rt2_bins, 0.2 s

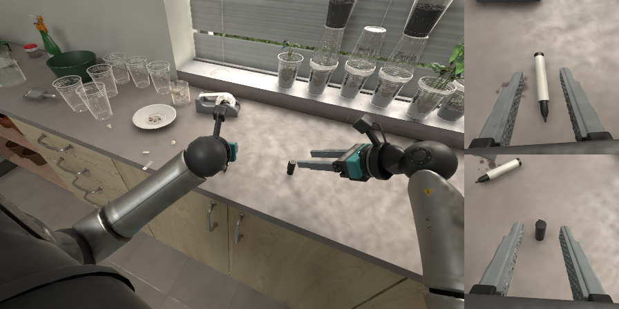R 504 86 889, 23 77 -59, 96 -30 -1, 44. L 443 295 873, 72 32 -62, 43 -90 3, 44. Camera 79 44 1282, 60 38 -70, 53 -85 0

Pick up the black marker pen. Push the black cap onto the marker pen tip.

0 130 132 122 123 127 127 115 130 130 122 129 137 131 115
